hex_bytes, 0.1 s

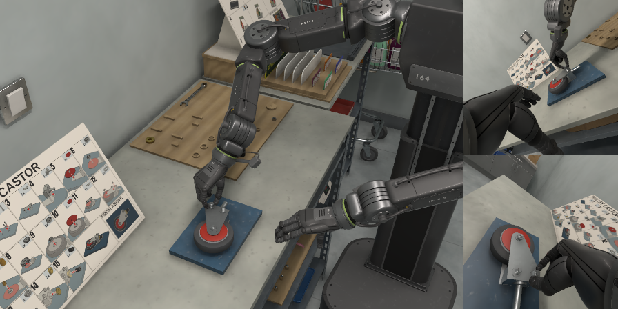R -54 867 926, 0 100 0, -79 0 -61, 5, tips 15 26 104, 13 51 105, 6 38 59, -8 34 53, -18 34 47. L 152 821 761, -29 96 3, 95 29 -11, 81, tips 13 10 103, 18 -89 104, 3 -90 105, -11 -90 102, -24 -88 86. Base. Camera 938, 0 61 79, 100 0 0

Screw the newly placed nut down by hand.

800800800800800800E2D7DA808802829802801800800800800800800800800800800800800800800800000800800800800800800800800800800800800800800800800800800
